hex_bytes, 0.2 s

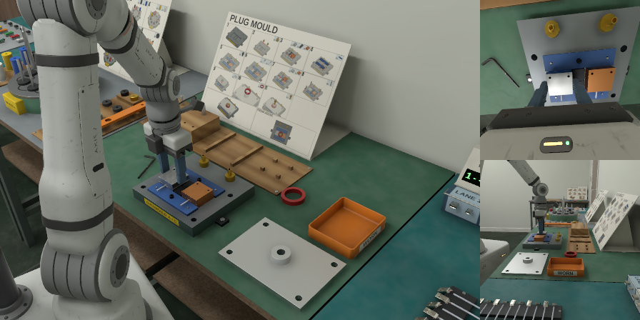R -181 668 941, 1 100 1, 72 0 -70, 50. Camera 729, -2 56 83, 100 4 0

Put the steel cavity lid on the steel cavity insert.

8007FE817800800800A33
